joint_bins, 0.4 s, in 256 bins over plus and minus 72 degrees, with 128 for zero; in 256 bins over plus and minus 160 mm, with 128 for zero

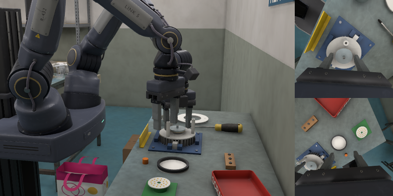R joints -17 26 -12 105 -19 52 49, 443 -190 142, 0 0 -100, -52 -86 0, 63. L joints -36 51 -17 96 -8 43 150, 459 21 61, 0 0 -100, 87 49 0, 68. Torso joints 505. Base. Camera 543 -1013 415, -17 95 -24, 98 18 0

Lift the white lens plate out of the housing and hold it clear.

128 128 128 128 128 128 128 145 128 127 128 128 128 129 128 118 128 128 128 128
